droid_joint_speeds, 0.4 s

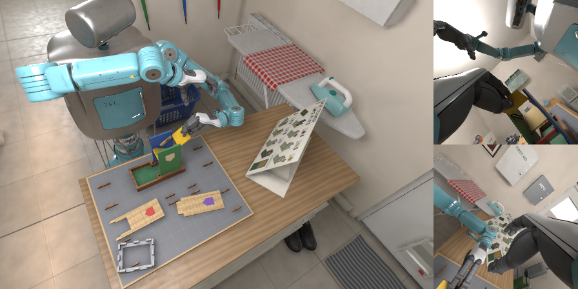R joints 132 -3 -93 70 134 -46 -15, 420 211 1249, 5 25 -97, 7 96 26, 79, tips 15 0 125, 21 94 126, 4 94 125. L joints 31 48 -15 103 141 -71 -72, 413 167 1072, -1 -83 -55, 5 55 -83, 1, tips 15 -39 124, 21 -55 125, 4 -54 125. Torso joints 294. Base. Camera 954 -114 1814, -47 39 -79, 51 85 12

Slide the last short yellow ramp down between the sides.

[0.00, 0.00, 0.00, 0.00, 0.00, 0.00, 0.00, 0.17, 0.000, 0.000, 0.000, 0.000, 0.000, 0.000, 0.000, 0.000, 0.000, -0.01, -0.05, -0.04, 0.02, -0.05, 0.04, -0.01, 1.00, 0.000, 0.000, 0.000, 0.000, 0.000, 0.000, 0.000, 0.000, 0.000, 0.000, 0.000, 0.000, 0.000]
